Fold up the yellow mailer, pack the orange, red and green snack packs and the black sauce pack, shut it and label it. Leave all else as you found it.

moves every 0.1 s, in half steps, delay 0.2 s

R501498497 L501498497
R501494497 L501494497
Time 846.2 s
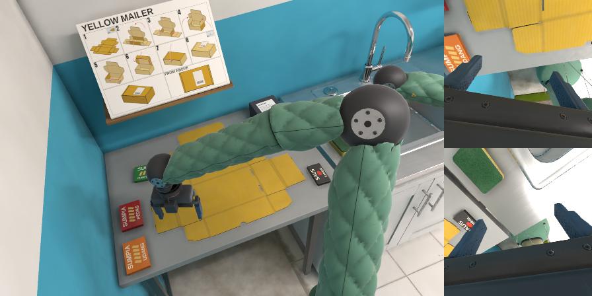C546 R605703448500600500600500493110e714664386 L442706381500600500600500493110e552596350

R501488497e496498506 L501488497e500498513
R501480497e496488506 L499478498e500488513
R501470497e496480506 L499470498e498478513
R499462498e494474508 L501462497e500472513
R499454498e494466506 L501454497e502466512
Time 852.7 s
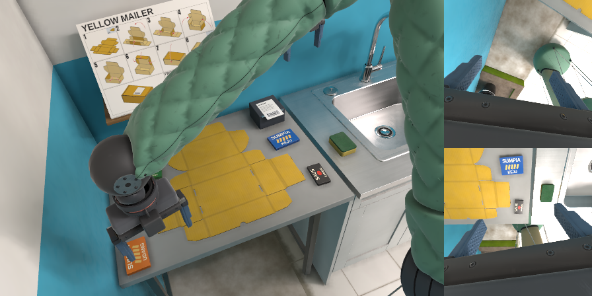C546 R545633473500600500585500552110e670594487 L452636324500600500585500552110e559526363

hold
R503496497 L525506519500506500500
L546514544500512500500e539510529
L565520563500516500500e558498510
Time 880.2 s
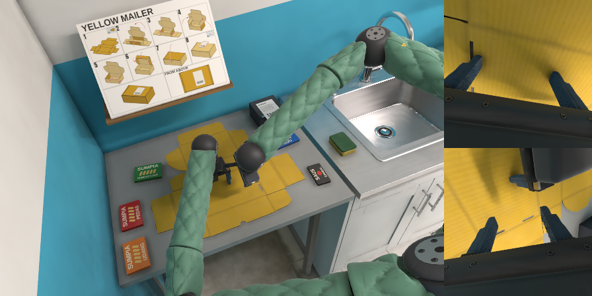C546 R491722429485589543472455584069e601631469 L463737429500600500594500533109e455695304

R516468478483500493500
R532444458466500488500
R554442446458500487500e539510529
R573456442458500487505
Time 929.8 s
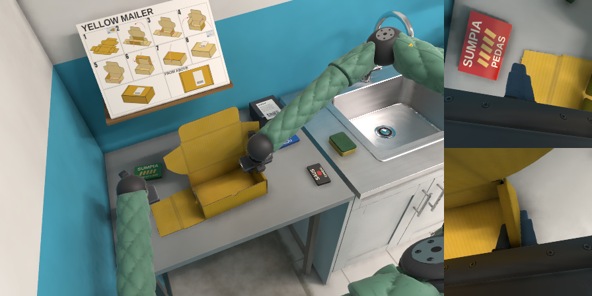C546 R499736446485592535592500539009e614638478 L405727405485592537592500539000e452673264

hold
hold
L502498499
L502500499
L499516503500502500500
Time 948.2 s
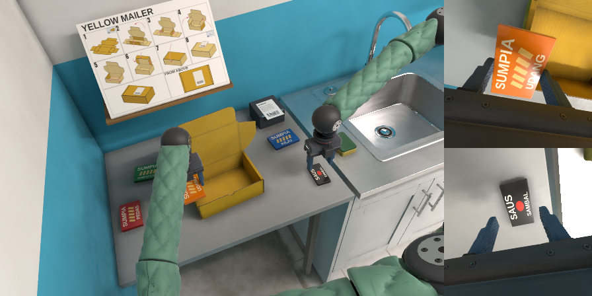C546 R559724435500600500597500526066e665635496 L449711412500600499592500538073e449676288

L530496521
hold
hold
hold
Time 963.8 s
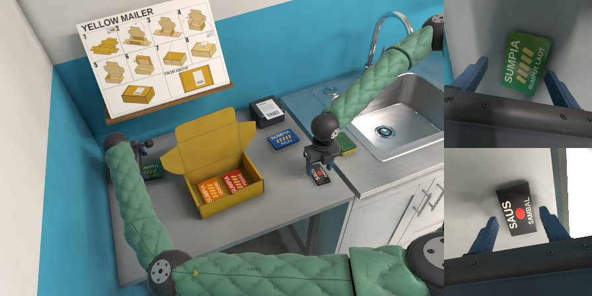C546 R559734435500600500597500525066e664642496 L397728454513593534512532406092e451677324

R503496497 L503518497468500487500
L506518498469500489500
L506510498481500494500
hold
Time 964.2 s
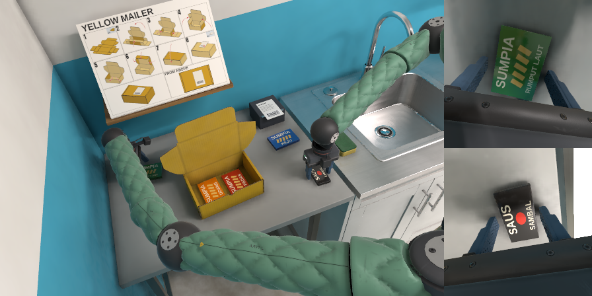C546 R559737435500600500597500525066e663644496 L396735454523597512514509401092e455674341

R501496497
R501496496502500499475 L505494496500500500474
hold
L504496501
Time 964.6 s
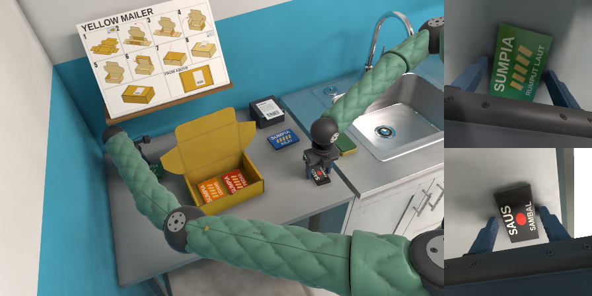C546 R559737435500600500597500525066e663644496 L396736454526597504514500401092e458673349

hold
hold
L506498498501500502492
hold
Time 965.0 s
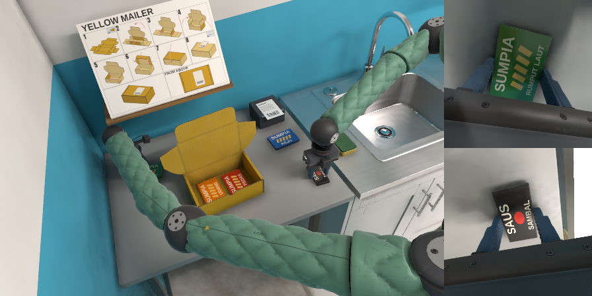C546 R559737435500600500597499525049e663643496 L396736454526596504514500401074e458673349

R502498499498500501490
hold
hold
hold
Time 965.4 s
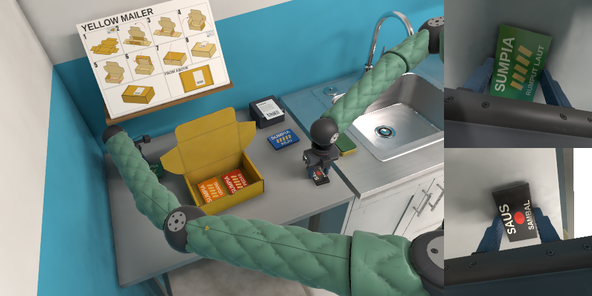C546 R559737435500600500597500525049e663643496 L396736454526597504514500401073e458673349

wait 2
R504486499 L502486499520500508500
R504476499 L502472499537500517500
R499458498 L499456490549496521500e466522381
R495436497e493466498 L504438488554490518500e474518378
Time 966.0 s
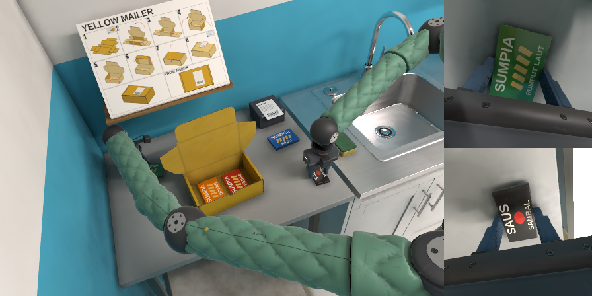C546 R559737435500600500597500525049e663643496 L396736454526597504514501401073e457674346

R480418503502498499500 L506432479551472508500e482518382
R452410508500496500500 L509444463540448493500e488518390
R427422516500494500500 L509466451530432475500e496520400
R408434529500492500500 L509480444522424465500e499510408
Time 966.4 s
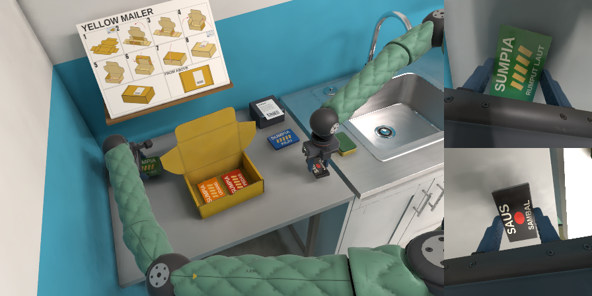C546 R557724435500600500597500526049e663636495 L396726452510590541520539410073e450677316

R398454536500488500500 L511486444519422462500
R394472542501486502500 L512484441517422463500
R406486542501486502500 L514484436517424463500
R431492534501490502500 L517482431517426463500
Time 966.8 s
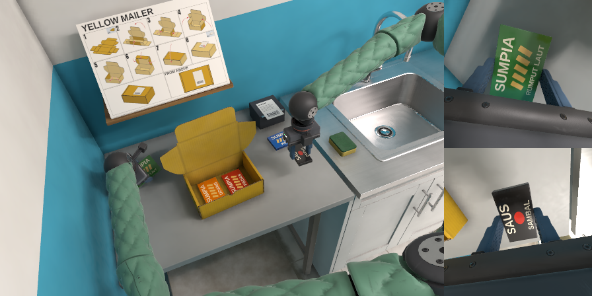C546 R539711440501600500595499531049e651630493 L398721442500581559568543440073e449678293

R457494523501492502500e458506487 L527478417517424463500
R484496510e474504492 L539472403516430465500
L552468392512436466500
L567466391508438468500
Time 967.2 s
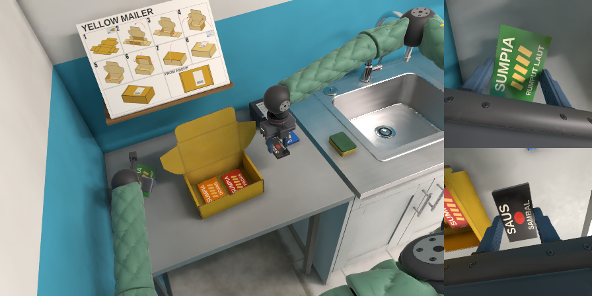C546 R524710447501600499592500538049e641631490 L400719430489575565595528484073e451673271

L588472418498448469500
L613480473484468476500
L628488525470486480500e482538567
L635492552465496484500e476558605
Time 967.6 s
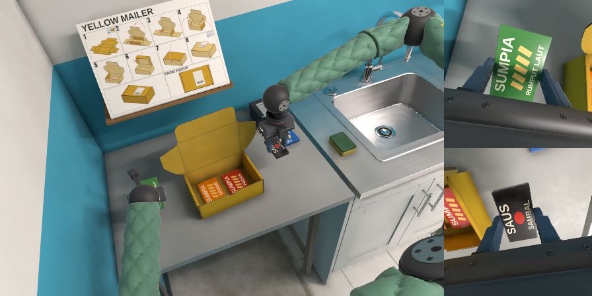C546 R523709447500600500592500539049e641630490 L414713407476575561594503534073e455660250

L637490557463500485500e476562624
L641488556463502485500e480562635
L628486550468502485500e486554635
L604486539473502488500e492542614
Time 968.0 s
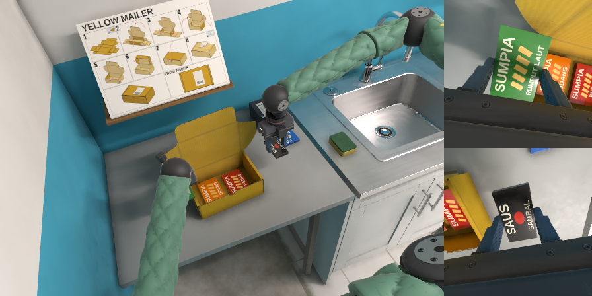C546 R522710448500600500592500539049e640630490 L440711414482589542592500540073e451667264

L568492526481500494500e496530583
L535494511491500497500
R501496497 L514496504
hold
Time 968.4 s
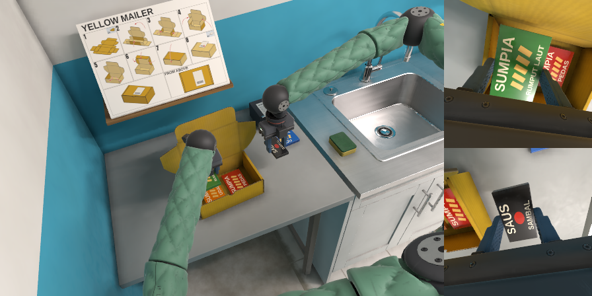C546 R523710447500600500592500539049e640630489 L460710422489596525592500540073e449674284

hold
L503534501
L503572501
L504596499
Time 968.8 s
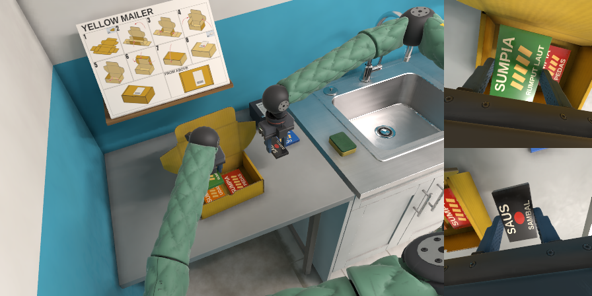C546 R523710447500600500592500539049e640630489 L462710423490597524592500540073e449675286

L504588499
L504564499
L504534499500500500511
L504510499
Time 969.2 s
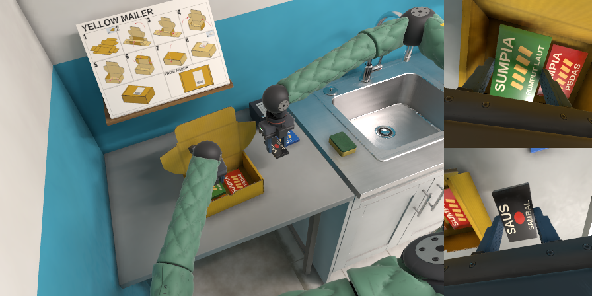C546 R523710447500600500592500539049e640630489 L462727423490597523592500539073e450680285

hold
hold
hold
hold
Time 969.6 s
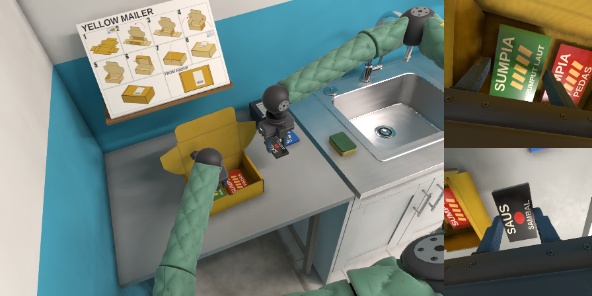C546 R523710447500600500592500539049e640630489 L462732423490597523592500539084e451682284

R468498485 L502454499
R430498473 L499410498502502499492e491474511
R400500460 L485380494508514497500e489458493
R391500457 L470378485513528496474e492456469
R387500453 L448386477522548490500e496454444
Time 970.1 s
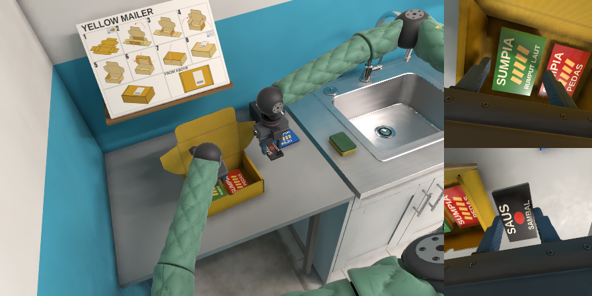C546 R516710445500600500592500539049e633631487 L461723423490597524592500539084e450679284

R392498456 L434402472532564487486
R412498464e407518443 L426414474535572484500
R437496475 L432420479535572484496
R466496488 L442430490535574486500
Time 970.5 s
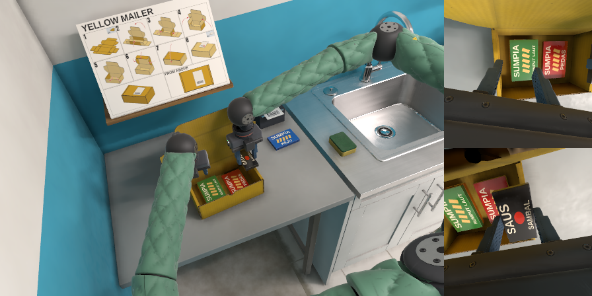C546 R493711436501600500592499539049e611634476 L452702419506592538599491509044e449668272

L456442500537574485500
L465450510537576485500
L472456516537576485500
L472460524537576485500
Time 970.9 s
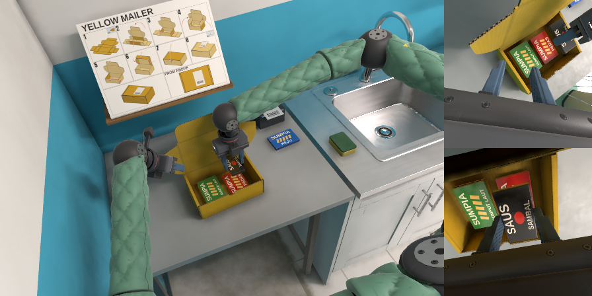C546 R484711432500600500592500539049e604634471 L439688416539579548588485455040e450667269

L471464533535574486500
L477478546524554490500e501528649
L486492553511528496500
L498498539
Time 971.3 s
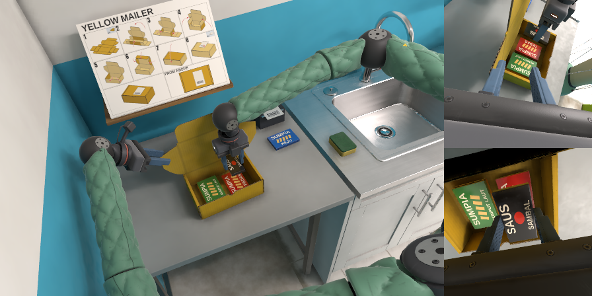C546 R483711432500600500592500539049e604634471 L431680420570561538551495414040e449676290

L503498516
L504496499500498500500
R501496497
L502498499500500500500
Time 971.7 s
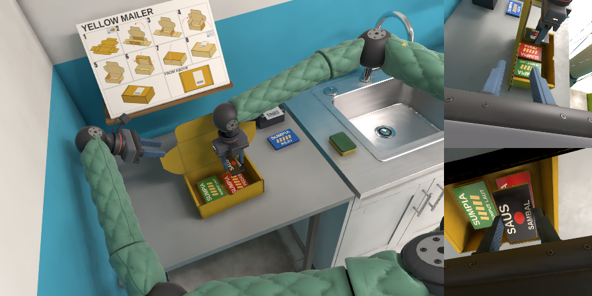C546 R484711432500600500592500539049e604634471 L429680428575558531539499408040e449677303

hold
hold
hold
hold
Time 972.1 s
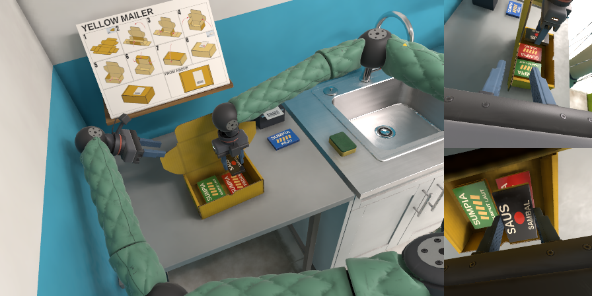C546 R483711432500600500592500539049e604634471 L429680428576557532539499408040e449678304

hold
L503496497
hold
L504496499
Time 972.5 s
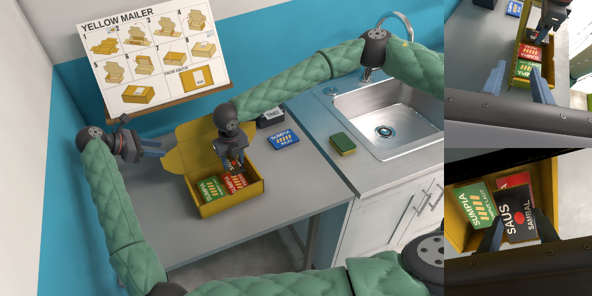C546 R484711432500600500592500539049e604634471 L429680428576557532539499408040e449678303

hold
R504510499
R502544499
R502578499
R499594498e475564483
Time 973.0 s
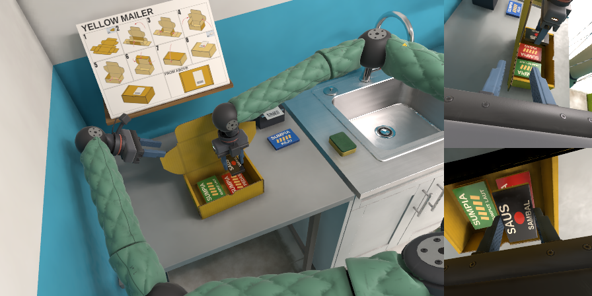C546 R484712432500600500592500539049e604634471 L429680428576557532540499408040e449678303

R499582498
R502554499
R504526499501502502510
R506506498
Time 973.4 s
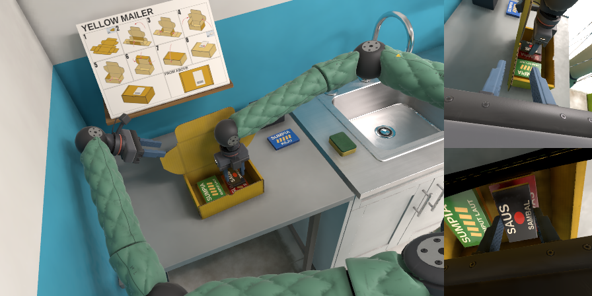C546 R483729432500600500592500539049e602644470 L429680428576557532540499408040e449678303

R504498499500500500500
R502496499
hold
hold
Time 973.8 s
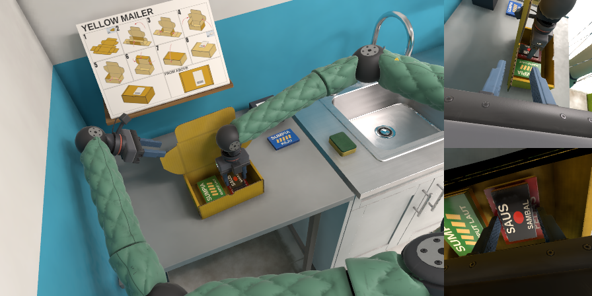C546 R483733432500600500592500539059e602647470 L429679428576557532540499408040e449678303

hold
hold
R504496499
R504494499
R504464499
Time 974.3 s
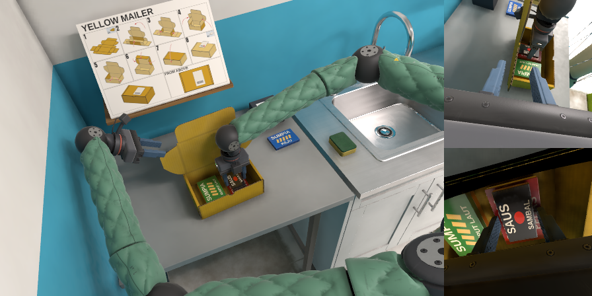C546 R483733432500600500592500539059e601647470 L429680428576557532540499408040e449678303

R504424499500500500497e492470496
R512388504501490504500e506448504
R525374511502478506500e522442514
R549380521503456509492e551450532
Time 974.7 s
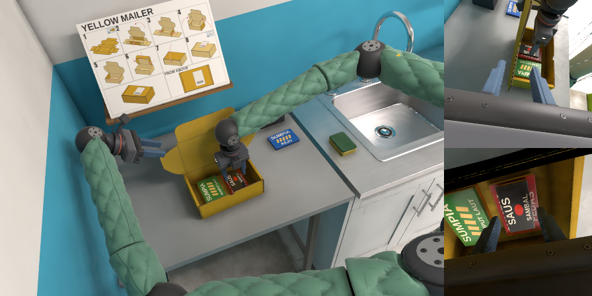C546 R483724432500600500592500539059e602643470 L429680428576557532539499408040e449678303

R572396531506436513486e576458544
R581408540508424518500e596472552
R578416539506420519500e596482548
R558430535506420517500e580496537
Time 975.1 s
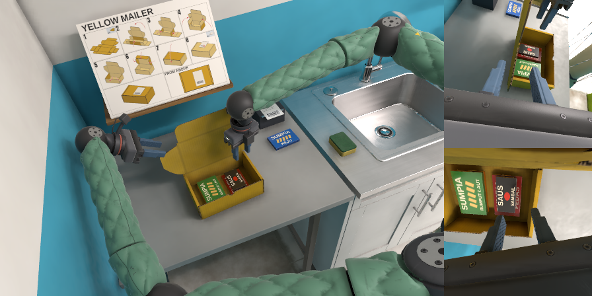C546 R494701437491600502572505569042e615629478 L429680428576557532539499408040e449678303

R540442531508420516500e562510528
R523452530508420518500e552520523
R515454533506420519497e544524519
R507460540506420517497e532534515
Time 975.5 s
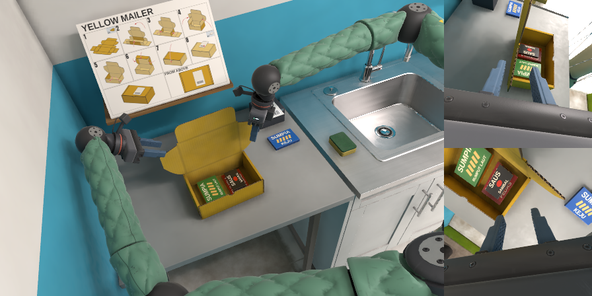C546 R504687445478597498523507597042e634626487 L429679428576557532540499408040e449678303

R501462548508422516500e520536510
R490476552504444513500e501534504
R479492551503470508500e482530497
R481502532e475518494
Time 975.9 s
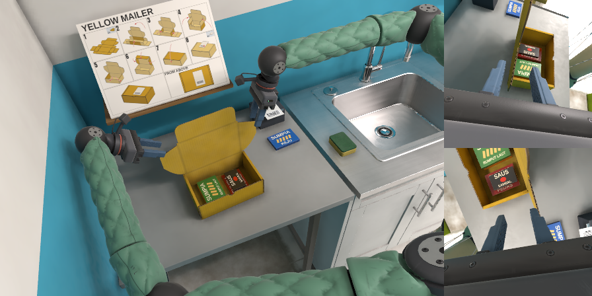C546 R505679454470595488468502595039e644629491 L429680428576557532540499408040e449678303

R492500513e479512494
hold
hold
hold
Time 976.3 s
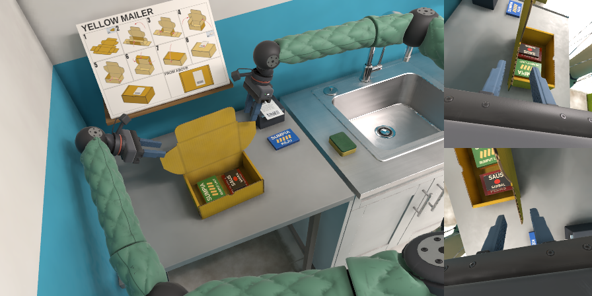C546 R501680460469594486461501592039e644632491 L429680428576557532539499408040e449678303

hold
R502516499 L504520501
R499532498 L507544502
R497542497 L508560504
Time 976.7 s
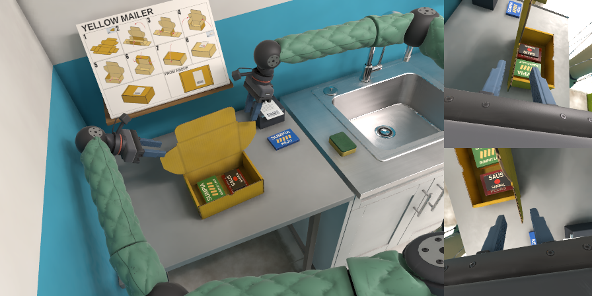C546 R501680459469594486461501592039e644632491 L429680428576557532540499408040e449678303

R495540497 L508556504e508524518
R499542496498500501500 L509556501e506520519
R499536496498500501461 L509550501500500500460e507520521
R501522497 L507532502
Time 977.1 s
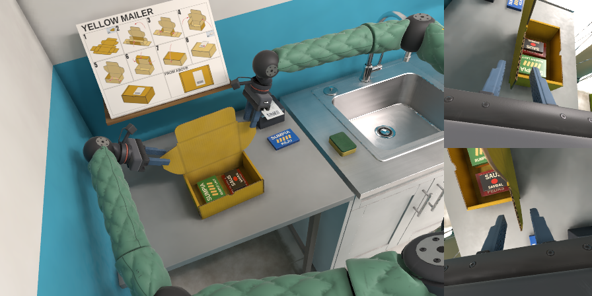C546 R500689459469594486461501592039e643636491 L430692429576557532539499408040e450682303

hold
hold
hold
L503496497
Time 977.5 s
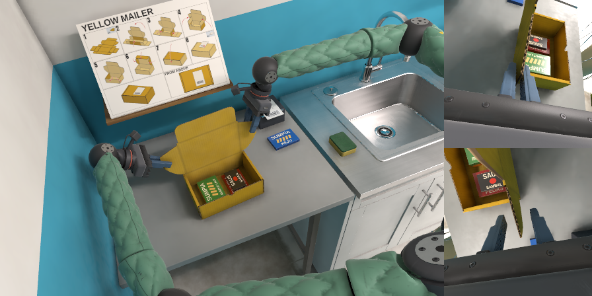C546 R500693459469594485461502592036e642640491 L430698430576557532539499408002e451684302

hold
hold
R504496499500504500500 L504494499498498501500
R506496494500520500500 L506494494498482501500
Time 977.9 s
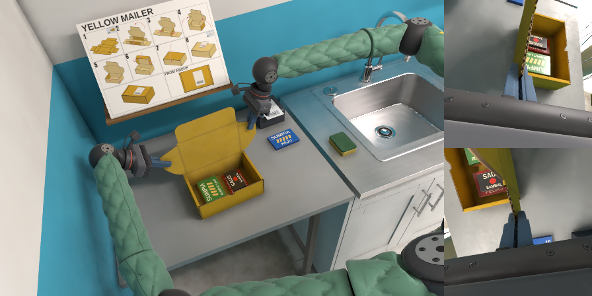C546 R500693459469594485461502592002e642640491 L430698429576557532539499408002e451684302

R508496485500538500500e488484496 L510496486499460503500
R506496475502560499500e483472493 L516496478501438502500
R504496469502576499500 L521496474499424503500
R500496468499584498500 L526496477499416503500e509456362
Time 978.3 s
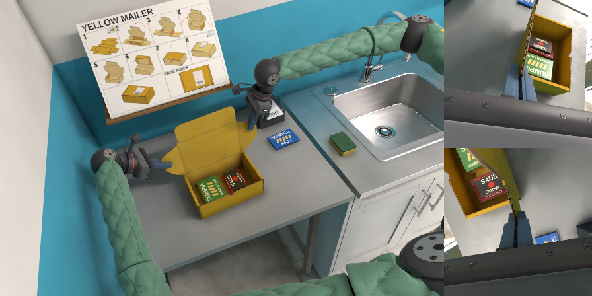C546 R500693457467594491479502598002e642637491 L431698428569557545556498417002e451684294

R497496472499586498500 L528496482499414503500
R495496479502574499500 L528496489499426503500e507436413
R495498485502560499500 L525498494498442501500e502448451
R492498488500554500500 L523498494498448501500
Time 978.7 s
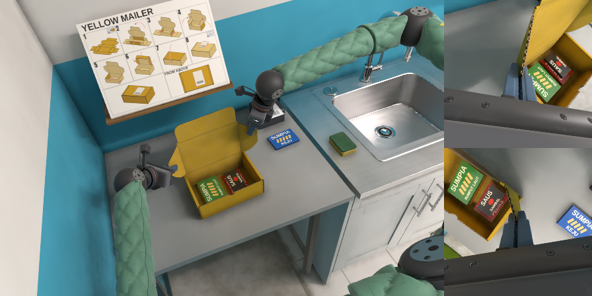C546 R500693451468594511536501593002e638630489 L436698424532558575592499461003e453674263

R491498486500552500500 L521498495498450501500
R491496486502548499500e443496475 L521498495501452502500
R491498486502546499500e445494474 L522498497503456501500e502522506
R491498486503546501500e447496474 L522498497503456501500e504550513
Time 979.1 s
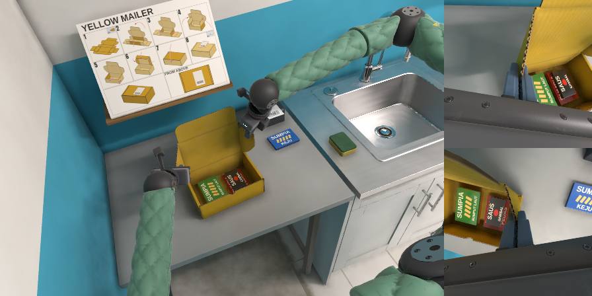C546 R498693448475594523569501573002e629627485 L440698423501559581600499499003e454663253

R490500484505550503500e444500470 L525500500505450503500e505566521
R490500484508552504500e439500468 L525502500507448502500e504570532
R494502481513550506500 L525504498514450504500e506570530
R502508474523532511500 L521508489525468506500e513552500
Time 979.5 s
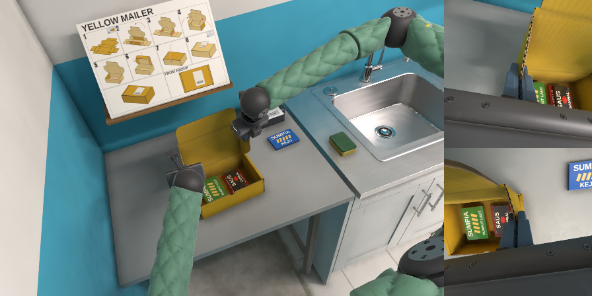C546 R495693445484593532589500546002e621624480 L444698423473556578595500532003e455669253

R511512469532512515500 L516514480534486512500
R515516468535504516500 L515516474537496515500
R515518470537502515500 L513518475535500516500
R515520474534500514500 L510520480532502515500
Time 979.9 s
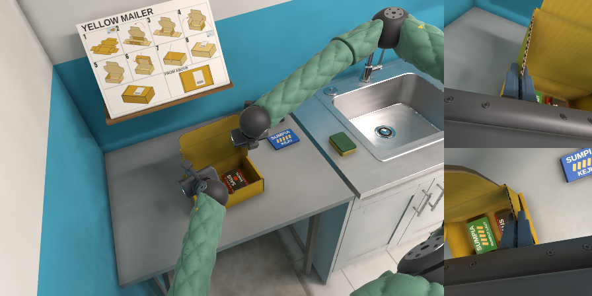C546 R495696440483585550596502528002e613621475 L447700420455539580587497550003e457677252

R514522478536496513500e458494470 L509522482532502515500
R513522481534496512500e455494467 L509522484530502515500
R513520481533496510500e455498467 L508520485528504516500
R510514486523498507500e464504474 L506514487520502510500
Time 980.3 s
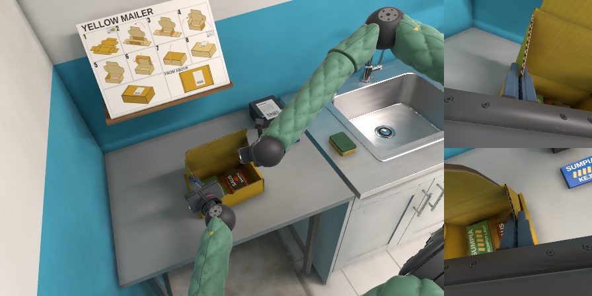C546 R498701435475568569595505530002e607619471 L449705417454513588588495547002e464686244

hold
hold
R504496501
R504496499501500502518
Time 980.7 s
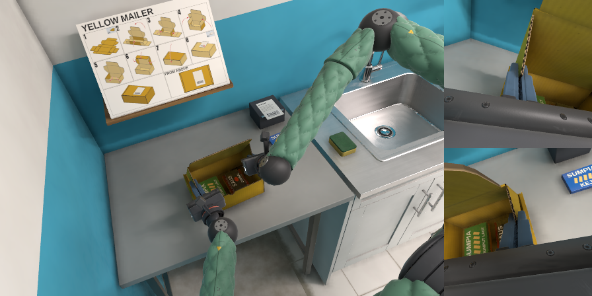C546 R499703433471558576595505532002e601617466 L449707415454500589589495546002e473702240

hold
hold
L501498497500500500500
hold
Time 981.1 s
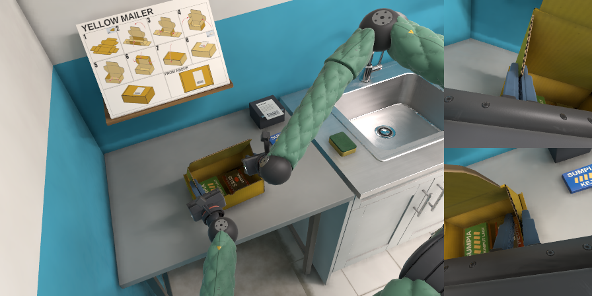C546 R499703433470557576594505533020e602617467 L449707415454500589589495546002e473702240

R511496477
R523494450
R530492433e472506478
R534492432499500498503e474502479
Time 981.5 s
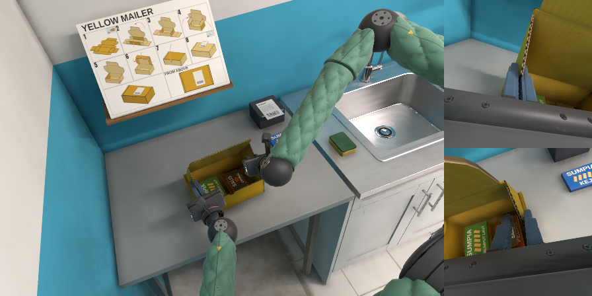C546 R499703432471557576594505532020e601617466 L449707415455500589589495545002e473702240

R558478464499496496503e509484503
R589460508497488491511e564464540
R600446540490468478500e615440565 Le496500508
R589446546486446465509e644434570
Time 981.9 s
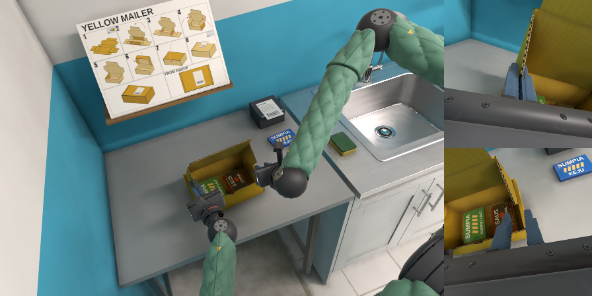C546 R507701420470558576594504534021e599616464 L449707415455500589589495545002e473702240

R563438549483432455500e653430561
R534426545482430453509e641434543
R494420540481434456500e602446523
R463422534482436460500e554448499
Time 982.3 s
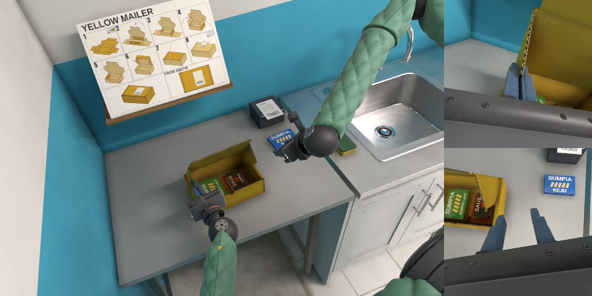C546 R525689430461573556573487568048e627602478 L449707415454500589589495546002e473701240

R442426530482438460509e518462492
R437428525483440461500e491488492
R436432523483440461509
R425448517485438461500
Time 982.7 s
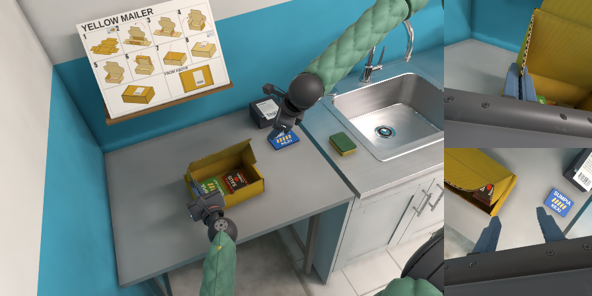C546 R517674436467590529531481593058e642590479 L449707415454500589589495546002e472701239

R407468506484434457507
R390492493484436459500
R384510482486444465500e341566435
R396534472490462478500e358562434
